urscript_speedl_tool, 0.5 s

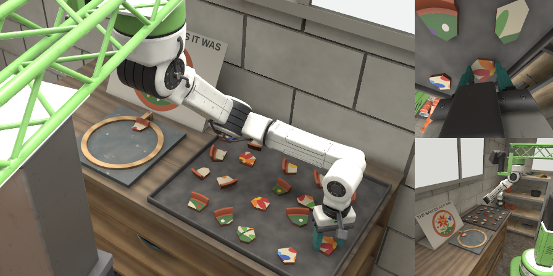R 321 1099 916, 0 100 0, 99 0 16, 50. Base. Camera 1970, 0 63 77, 100 -1 0

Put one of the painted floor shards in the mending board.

speedl(in_tool([0.006, -0.005, -0.069, 0.00, 0.01, 0.04]), a=5)
rq_move(147)
set_base([0.000, 0.000, 0.000])
